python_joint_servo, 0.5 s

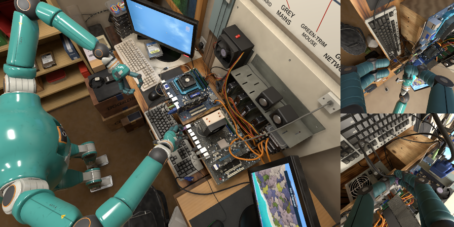R joints 143 69 -128 96 117 -13 -38, 684 -151 960, 60 48 -64, -1 80 60, 0, tips 0 -12 145, 12 1 146, -12 9 147. L joints 167 74 -147 117 164 -12 171, 553 107 1003, 43 -64 -63, 81 -4 59, 30, tips 0 24 130, 12 -23 131, -12 -23 131. Torso joints 382. Base. Camera 531 -395 1776, 16 38 -91, 94 -34 2
right.servo_j([2.491, 1.212, -2.225, 1.673, 2.039, -0.225, -0.660])
right.gripper.move(0.000)
right.move_thumb(0.000, -0.012, 0.145)
right.move_index(0.012, 0.001, 0.146)
right.move_middle(-0.012, 0.009, 0.147)
left.servo_j([2.911, 1.294, -2.558, 2.035, 2.855, -0.203, 2.993])
left.gripper.move(0.030)
left.move_thumb(0.000, 0.024, 0.130)
left.move_index(0.012, -0.023, 0.131)
left.move_middle(-0.012, -0.023, 0.131)
torso.move(0.382)
base.move(0.000, 0.000, 0.000)

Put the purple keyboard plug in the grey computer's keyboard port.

right.servo_j([2.479, 1.209, -2.211, 1.665, 2.036, -0.229, -0.662])
right.move_thumb(0.000, -0.008, 0.144)
right.move_index(0.012, -0.002, 0.144)
right.move_middle(-0.012, 0.003, 0.145)
left.move_index(0.012, -0.022, 0.131)
